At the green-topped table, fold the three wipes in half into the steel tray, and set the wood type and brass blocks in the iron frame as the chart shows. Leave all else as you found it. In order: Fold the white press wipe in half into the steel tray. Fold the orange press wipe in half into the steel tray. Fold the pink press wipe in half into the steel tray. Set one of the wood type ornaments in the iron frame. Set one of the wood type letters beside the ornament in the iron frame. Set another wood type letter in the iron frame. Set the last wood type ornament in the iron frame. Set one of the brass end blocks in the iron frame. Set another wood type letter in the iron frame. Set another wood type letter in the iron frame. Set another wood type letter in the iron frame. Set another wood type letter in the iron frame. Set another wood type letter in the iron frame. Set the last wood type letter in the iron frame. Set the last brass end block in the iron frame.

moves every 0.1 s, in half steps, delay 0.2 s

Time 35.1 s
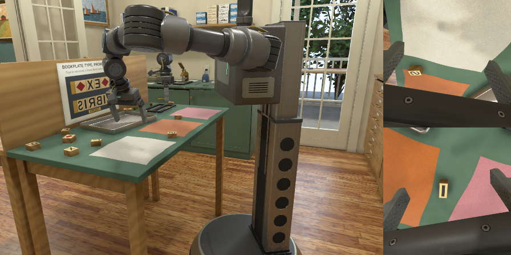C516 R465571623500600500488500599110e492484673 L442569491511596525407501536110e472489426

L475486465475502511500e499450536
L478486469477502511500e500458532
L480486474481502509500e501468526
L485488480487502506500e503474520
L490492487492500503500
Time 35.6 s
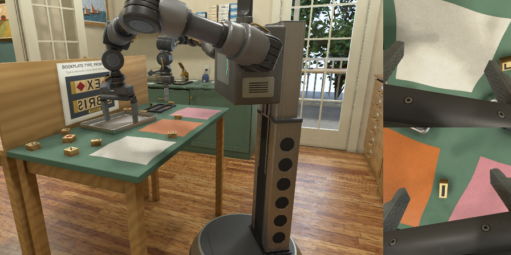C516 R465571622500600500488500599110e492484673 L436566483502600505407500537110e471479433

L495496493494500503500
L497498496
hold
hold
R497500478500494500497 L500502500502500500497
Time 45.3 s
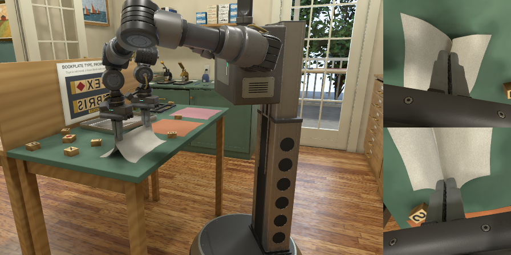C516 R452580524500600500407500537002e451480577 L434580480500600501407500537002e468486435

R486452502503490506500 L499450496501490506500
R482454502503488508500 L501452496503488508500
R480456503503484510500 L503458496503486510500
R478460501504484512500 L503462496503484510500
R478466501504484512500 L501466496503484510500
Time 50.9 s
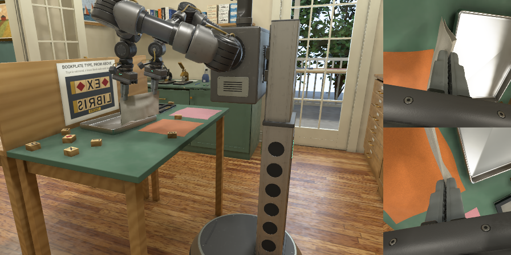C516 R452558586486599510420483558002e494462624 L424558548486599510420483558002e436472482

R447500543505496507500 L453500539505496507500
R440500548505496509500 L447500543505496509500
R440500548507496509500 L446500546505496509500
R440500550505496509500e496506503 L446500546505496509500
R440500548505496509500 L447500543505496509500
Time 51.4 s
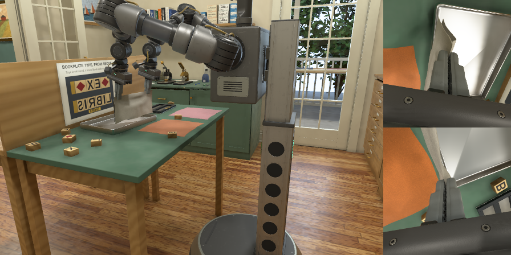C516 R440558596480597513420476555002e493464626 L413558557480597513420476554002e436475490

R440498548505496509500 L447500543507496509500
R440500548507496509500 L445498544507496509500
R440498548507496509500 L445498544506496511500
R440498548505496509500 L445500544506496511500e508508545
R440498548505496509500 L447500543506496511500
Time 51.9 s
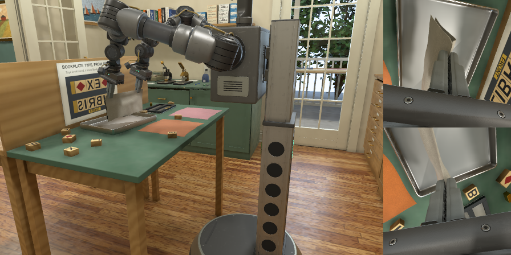C516 R425558608473595517420468550002e492467626 L400558568473595517420468550002e436478499

R442500548506496511500e489530508 L447498543505496509500
R445506544505496509500e487534506 L449502541505496509500
R447510539505498509500 L450510537505498509500
R454518532505498507500 L456520530505498509500
R459524526505500507500 L459526524505498507500
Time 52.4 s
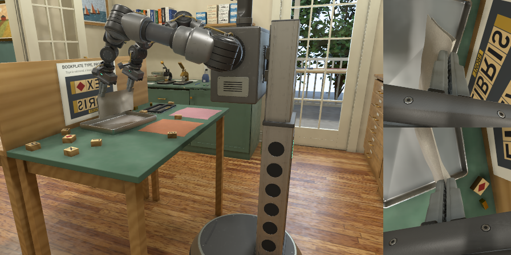C516 R413559618466592519420461547002e490472627 L388558577466592520421461547002e438481508

R464530521503500508500 L464528521503500508500
R466532521503500508500e486546502 L466530519503500506500
R472532518503500506500e488544502 L472532518503500506500
R478532513503500506500 L478532513503500506500
R489530506 L489532506
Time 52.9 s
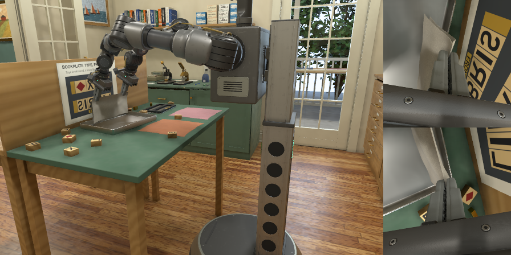C516 R402566625461589522423455545002e485484626 L379566583461589523423455545002e439490518

R502528498 L502528498
R513524494 L511526492
R517522492 L517520492
R519520489 L519520489
R520520487 L520518487
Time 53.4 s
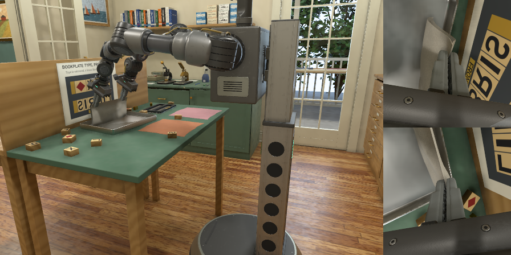C516 R402573624459588523424453545002e485488627 L379573583460588523424453545002e438494516

R522518487 L520518487
R522518487 L522516487
R523516489e502510514 L522516487
R521516489e502516516 L520516487
R513510492 L513512492
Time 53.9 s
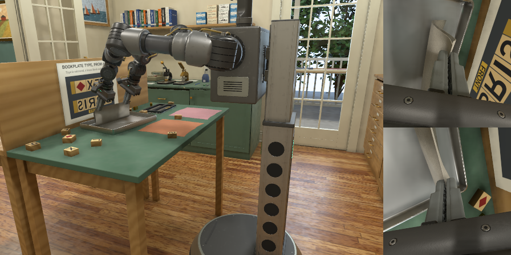C516 R408577621459588523424453545002e485489630 L384577580459588523424453545002e436495511

hold
hold
hold
R508506497502500500500 L507506495
R515514492 L515514490
R520518487 L520518487
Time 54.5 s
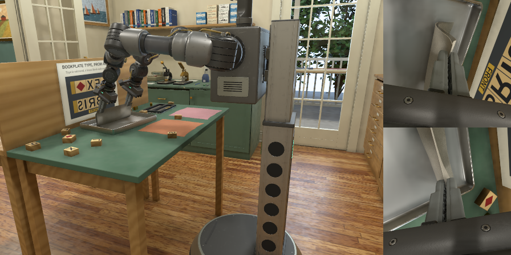C516 R409579620459588523424453545002e486491631 L386579579460588523424453545002e435495510

R520518487 L520518487
R523518489 L520518487e496500486
R523518489 L521518489
R521518489 L521516489
R521518489 L521518489
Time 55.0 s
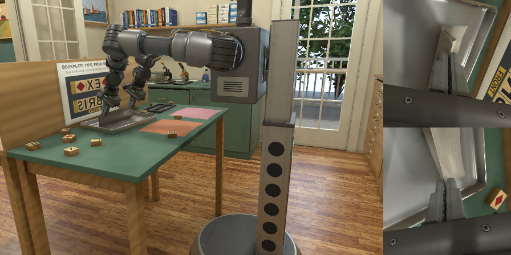C516 R414583617459588524424453544002e486492632 L391583576460588523424453545002e434496506

R519518489 L520518487
R519520489 L518520487
R521520489 L519520489
R521520489 L519520489
R519518489 L519518489
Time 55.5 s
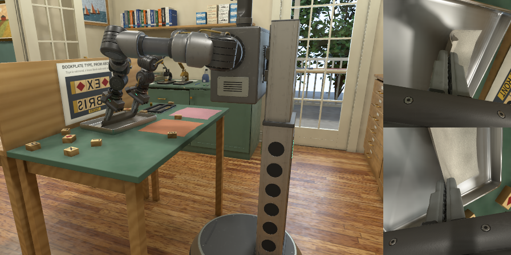C516 R419588615459588524424453544002e486495633 L395588574460588523424453545002e433499503

R517518490 L519518489
R517516490 L517516490
R517516490 L517516490
R515516492 L515514492
R515514492 L515514492
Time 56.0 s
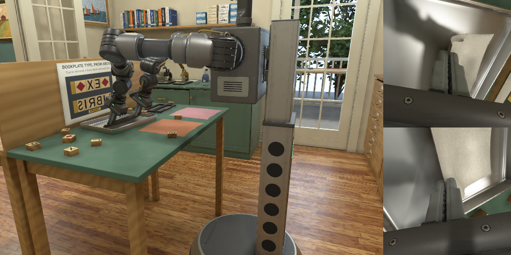C516 R423592612459588524424453544002e486497634 L400592571460588523424453545002e432501501

R515512492 L513514492
R513510492 L513512492
R511510494 L511510492
R509508495 L509506495
hold
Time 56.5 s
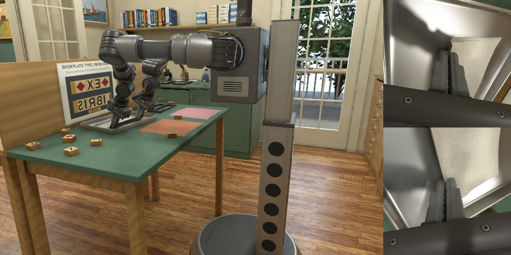C516 R427595610460588524424453544002e485499634 L403595569460588523424453545002e432503500

hold
L500500500
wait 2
R500500500500500500510 L500500500500498500510
R500498500500500500505 L500498500500498500505
R502498500500500500507 L502496500500500500510
R502496500e499490496
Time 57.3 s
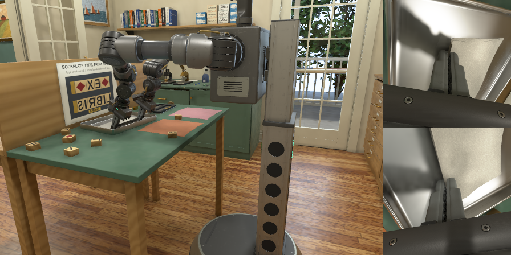C516 R427596610460588524423453544011e485499634 L403596569460589523423454544004e432503500

R502496500500500500509 L502496498500500500516
R502494498 L502494498
R504492497500500500505 L504492497500500500505e500490502
R506488497 L506488497e500486502
R508484497498500498505 L510484497500500498505e501480496
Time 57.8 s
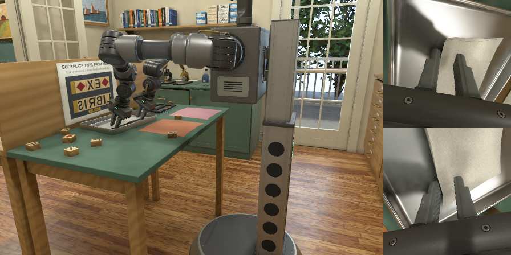C516 R428595610460588524423453544020e485498633 L404595569460589523423454544020e432502499

R509480495497500496500 L509480495499500496500e499484496
R511476492497500494506 L511476492497500494506
R515472492497500494500 L513472492495500495500
R515466490495500493506 L515466492495500493506
R517460492494500489500 L517460492495500491500
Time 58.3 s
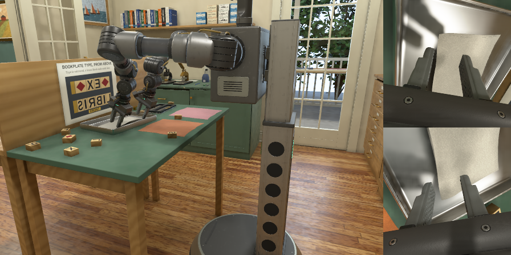C516 R430591608462590522422456545036e486493634 L406590567462590522422456545036e432497498

R519456489492500487505 L519456489492500489505
R519454489492500487500 L519456489492500487500
R517460492494500489503 L517460490492500489503
R511468492495500491500 L513468492495500491500
R507480495 L507480495497500492500
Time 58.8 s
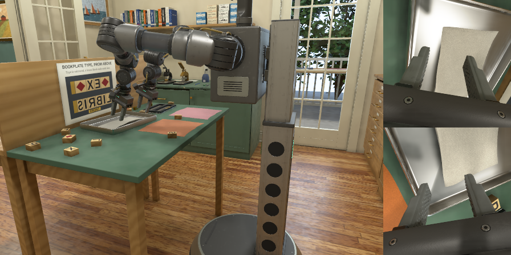C516 R434581606470594517419465547050e489486636 L410581565470594517419465547050e433490498

L502490498
hold
hold
hold
R518500498497500496500 L518500498498500498500
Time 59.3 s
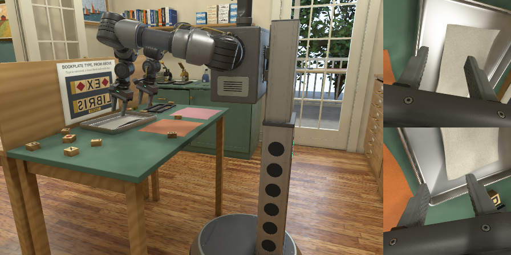C516 R435577605473595516418469548050e489484636 L411577564474595516418469548050e433488497

R536500495497498494500 L538500495497498494500e505486505
R557498492495496491500e515486522 L565498491495496491500e505486507
R574496492494496489500 L581496487492496489500e505486509
R584496491492496487500 L593496486492496487500
R585496489492496485500 L591496486492496487500
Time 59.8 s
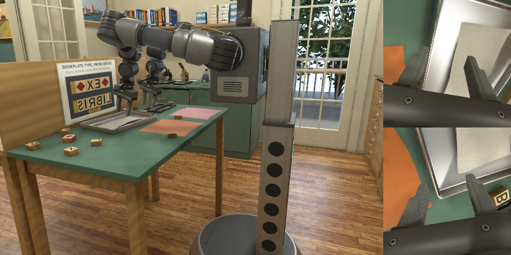C516 R445577604478597512415475547050e491482640 L422577563478597512415475547050e434486498

R586498491492494485500 L593498486492494485500
R584496491492494485500 L591498486492494485500
R585496489492494485500 L591498486492494485500e507492519
R585496489494496485500 L593496488492496485500e511478523
R586498491494496485500 L593496488494496485500e518466528
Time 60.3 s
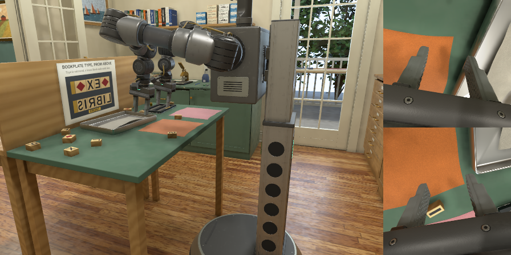C516 R465576602489599505411487544050e496481648 L444576559489599505411488544050e435484502

R582498491494496485500 L591496486494496485500
R569498491494496487500 L575498488494496489500
R552498493495496491500e509496509 L556498493495498491500
R528498496497498494500 L530500496
hold
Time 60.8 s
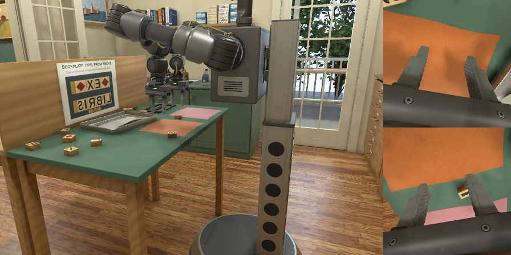C516 R483575599499600500409499542050e499480652 L463575556498600500409498542050e438480508

R502500500
hold
hold
R500512500 L500512500
R500528500 L500526500
R500546500 L500546500
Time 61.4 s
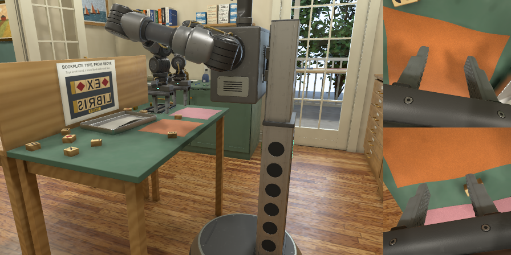C516 R484576599500600500409500541050e499480652 L465576556500600500409500542050e438480508

R498558500 L500558500
R498566498 L500568498500498500500
R500566498 L500566498
R500558498 L500558498
R500548500 L500546500
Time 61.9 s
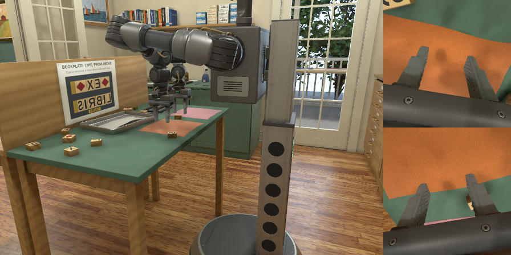C516 R484590599500600500409500541050e496492652 L465590556500600500409500541050e436492511

R500532500 L500532500
R500520500 L500522500
R500514500e498504498 L500514500
R500512500 L502512500
R500510500 L502510500e501500504
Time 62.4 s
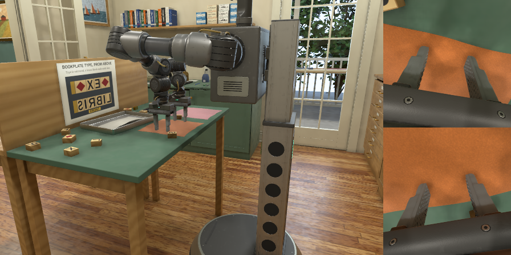C516 R484598599500600500409500541050e494499651 L465598556500600500409500541050e436498512

R500506500 L500506500
R500504500
L500504500
hold
hold
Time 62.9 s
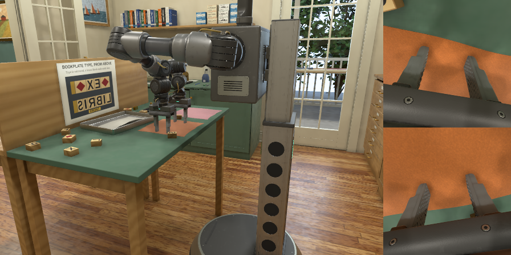C516 R484599599500600500409500541050e494499651 L465599556500600500409500541050e436499513

R500504500500500500495 L500502500500500500495
hold
hold
hold
R500504500500500500494 L498502500500500500494
hold
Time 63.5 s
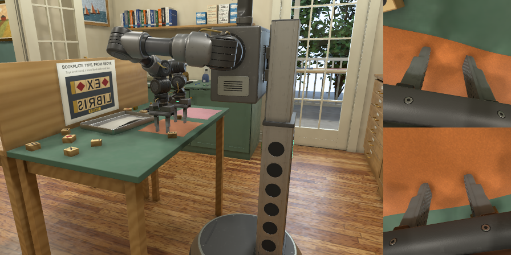C516 R484599599500600500409500541045e494499651 L465599556500600500409500541045e436499513

hold
hold
R500504500500500500495 L498504500500500500495
hold
hold
hold
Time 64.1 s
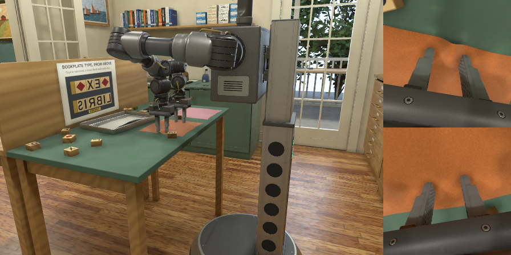C516 R484599599500600500409500541035e494499651 L465599556500600500409500541035e436499512

R500504500500500500494 L500502500500500500495
hold
hold
hold
R498504500500500500495 L500502500500500500494
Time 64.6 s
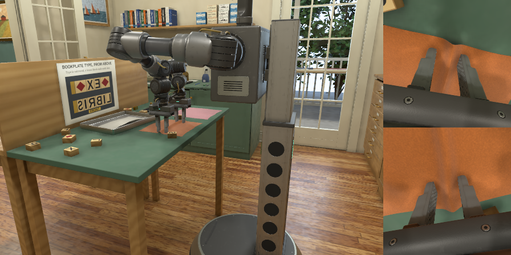C516 R484599599500600500409500541030e494499651 L465599556500600500409500541030e436499513

hold
hold
hold
R500504502500500500494 L498504500500500500495
hold
hold
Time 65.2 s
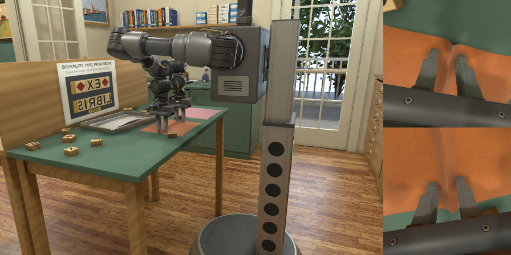C516 R484599599500600500409500541020e494499651 L465599556500600500409500541019e436499513

hold
R500504500500500500495 L498502500500500500495
hold
hold
hold
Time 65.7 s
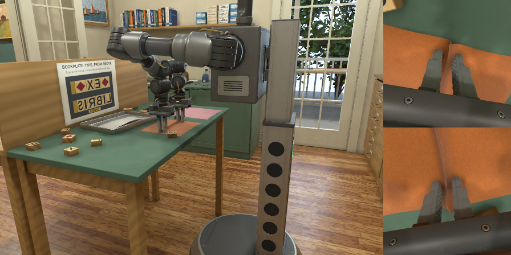C516 R484599599500600500409500541015e494499651 L465599556500600500409500541015e436499512

R498504502500500500495 L500502500500500500495
hold
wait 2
R500504502500500500497 L500504500500500500497
hold
R500504500 L500502500
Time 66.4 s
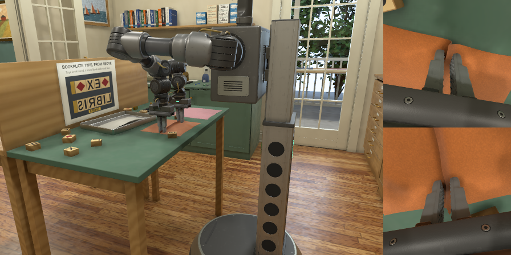C516 R484599599500600500409500541005e494499651 L465599556500600500409500541005e436499513

hold
R500504500500500500495 L500504500500500498495
hold
hold
L500502500500500500500
hold
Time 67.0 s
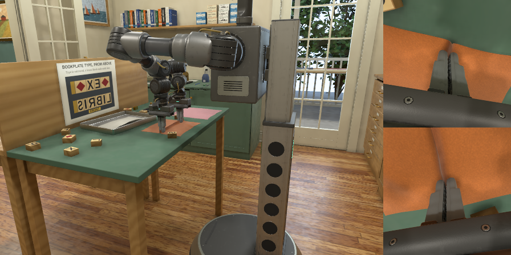C516 R484599599500600500409500541002e494499651 L465599556500600500409500541002e436499512

hold
R500494500 L502494500
R500482500 L502482500
R500466500 L500466500
R500454500 L500454500
R502448500 L500448500
R500448500 L500448500
R500448500 L500448498
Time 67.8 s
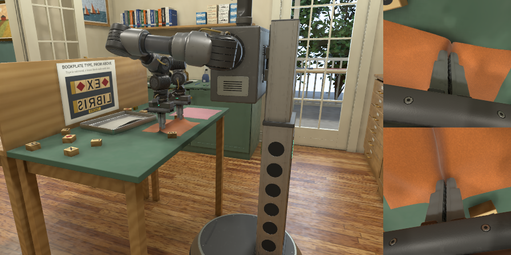C516 R484592599500600500409500541002e496493652 L465592556500600500409500541002e436492511

R500448500 L500448500
R500448500 L500450500
R498448502 L498448500e511454490
R494448503502500502500e516452498 L494448501500500502500
R488448504e516452496 L486446504503500504500
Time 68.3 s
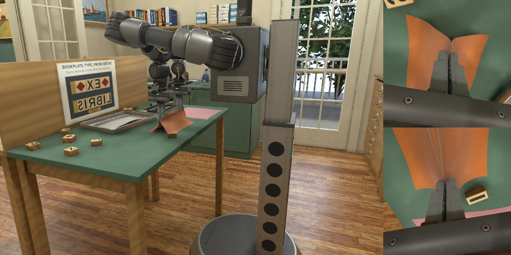C516 R484579599500600500409500541002e499483652 L465579556500600500409500541002e437483508

R478446505503500506500e516452496 L477446507503502506500
R469450508503502508500 L467450510503502508500
R461452513505502509500 L461452513503502510500
R458454516506502511500 L458454516506502511500
R452458517506502511500 L450456517506502513500
